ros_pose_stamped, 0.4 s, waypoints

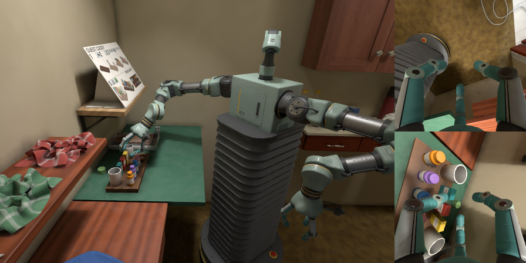R 606 -297 965, 71 2 -71, 59 -57 57, 54, tips 0 -35 146, 30 17 147, -30 17 146. L 245 416 905, 0 0 -100, 50 87 0, 60, tips 0 38 146, 33 -19 146, -33 -19 146. Base. Camera 857 648 1511, -52 -74 -43, -82 57 4
right_pose: {position: {x: 0.6060, y: -0.2971, z: 0.9647}, orientation: {x: 0.816, y: 0.433, z: 0.343, w: 0.169}}
right_gripper: {position: 0.0538}
right_thumb: {thumb_x: 0.0000, thumb_y: -0.0351, thumb_z: 0.1461}
right_index: {index_x: 0.0303, index_y: 0.0175, index_z: 0.1467}
right_middle: {middle_x: -0.0300, middle_y: 0.0173, middle_z: 0.1463}
left_pose: {position: {x: 0.2447, y: 0.4161, z: 0.9046}, orientation: {x: -0.257, y: -0.966, z: 0.001, w: 0.000}}
left_gripper: {position: 0.0599}
left_thumb: {thumb_x: 0.0000, thumb_y: 0.0378, thumb_z: 0.1465}
left_index: {index_x: 0.0328, index_y: -0.0188, index_z: 0.1465}
left_middle: {middle_x: -0.0331, middle_y: -0.0191, middle_z: 0.1465}
base: {forward: 0.0000, left: 0.0000, turn_left: 0.000}

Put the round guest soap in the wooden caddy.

right_pose: {position: {x: 0.6200, y: -0.3434, z: 0.9638}, orientation: {x: 0.823, y: 0.286, z: 0.483, w: 0.093}}
right_gripper: {position: 0.0540}
right_thumb: {thumb_x: 0.0000, thumb_y: -0.0352, thumb_z: 0.1461}
right_index: {index_x: 0.0304, index_y: 0.0174, index_z: 0.1467}
right_middle: {middle_x: -0.0301, middle_y: 0.0173, middle_z: 0.1463}
left_gripper: {position: 0.0598}
left_thumb: {thumb_x: 0.0000, thumb_y: 0.0379, thumb_z: 0.1464}
left_index: {index_x: 0.0328, index_y: -0.0189, index_z: 0.1464}
left_middle: {middle_x: -0.0332, middle_y: -0.0192, middle_z: 0.1464}
